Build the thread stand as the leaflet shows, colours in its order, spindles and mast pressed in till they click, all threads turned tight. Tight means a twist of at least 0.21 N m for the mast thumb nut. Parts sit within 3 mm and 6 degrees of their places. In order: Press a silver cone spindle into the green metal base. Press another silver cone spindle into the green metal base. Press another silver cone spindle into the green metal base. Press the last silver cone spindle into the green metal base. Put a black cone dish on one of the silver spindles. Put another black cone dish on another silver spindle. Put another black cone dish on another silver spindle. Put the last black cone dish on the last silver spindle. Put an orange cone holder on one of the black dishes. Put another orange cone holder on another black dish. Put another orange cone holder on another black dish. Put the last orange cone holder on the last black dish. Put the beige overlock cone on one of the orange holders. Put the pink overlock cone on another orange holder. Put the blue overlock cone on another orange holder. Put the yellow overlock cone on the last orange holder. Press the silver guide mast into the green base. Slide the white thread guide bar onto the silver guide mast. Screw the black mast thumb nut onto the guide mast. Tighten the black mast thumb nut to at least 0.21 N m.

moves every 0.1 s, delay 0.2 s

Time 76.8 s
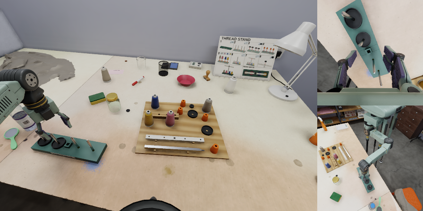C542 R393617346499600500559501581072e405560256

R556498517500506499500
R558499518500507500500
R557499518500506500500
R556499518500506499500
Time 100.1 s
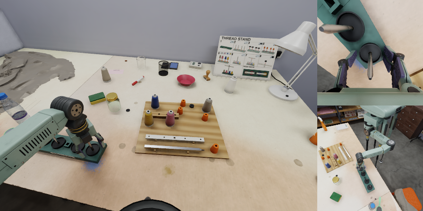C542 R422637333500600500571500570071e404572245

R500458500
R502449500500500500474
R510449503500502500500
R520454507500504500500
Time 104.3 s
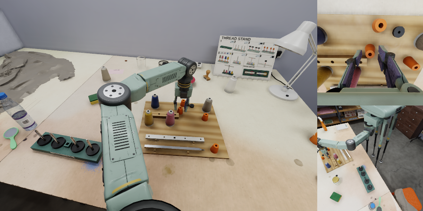C542 R526635396500600500600500495038e463569332

hold
hold
R500500500500500500463
hold
hold
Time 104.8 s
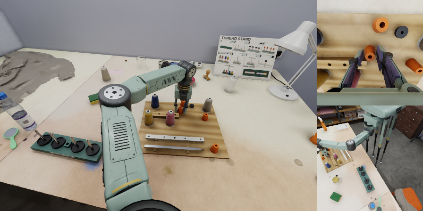C542 R526637396500600500600500495036e463570332

hold
hold
hold
hold
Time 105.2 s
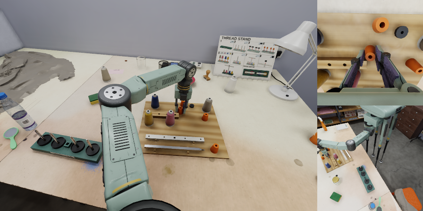C542 R526637396500600500600500495028e463570332

hold
R500488500
R499475500
R495458499
R489450497
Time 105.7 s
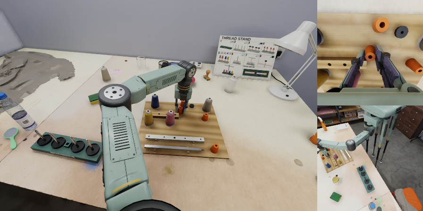C542 R526634396500600500600500495028e463568332

R480446494
R471451491
R460462488
R453473486
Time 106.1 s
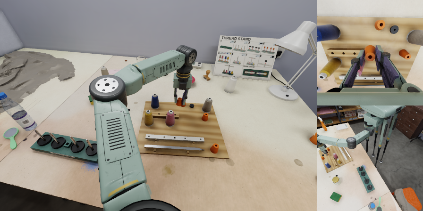C542 R521614394500600500600500495028e457558328

R446485484
R444494483
R444499483
R443500483e463504470
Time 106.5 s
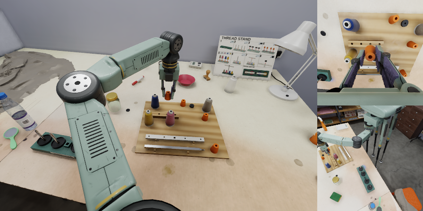C542 R501604388500600501600500495028e442553318

R444500483
R444500483
R443500483
R444500483
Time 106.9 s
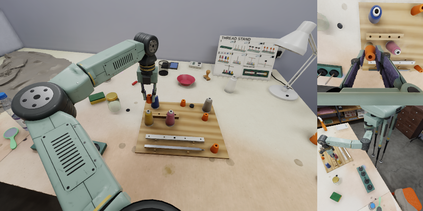C542 R478604381500600500600500495028e427555304

R443501483
R444500483
R443500483
R443500483
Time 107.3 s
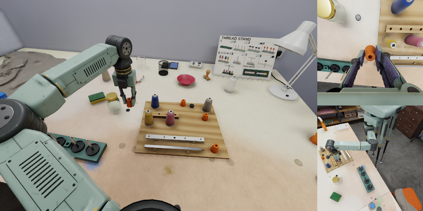C542 R455604374500600500600500495028e417556291

R444500483
R444500483
R443500483
R444500483
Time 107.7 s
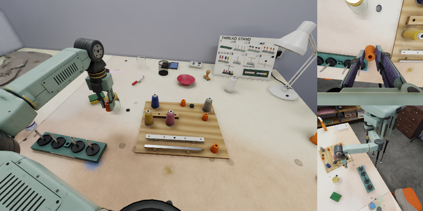C542 R432604367500600500600500495028e411557278

R443500483
R444500483
R444500483
R445500483
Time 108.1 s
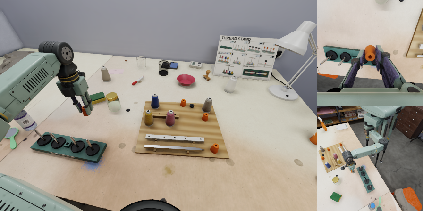C542 R409604360500600500600500495028e408558270

R444500483
R442501483
R444502484
R446504484
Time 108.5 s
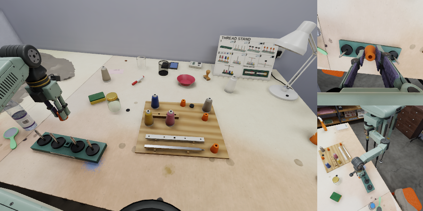C542 R386604352501600500600499495028e407559266

R454506486
R464509489
R478512494
R491513499
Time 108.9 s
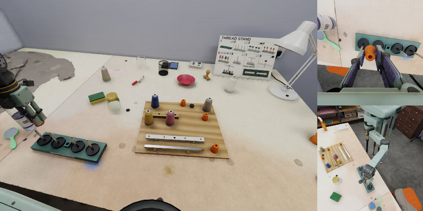C542 R365606346501600500600499495028e407561268

R498509501
hold
hold
hold
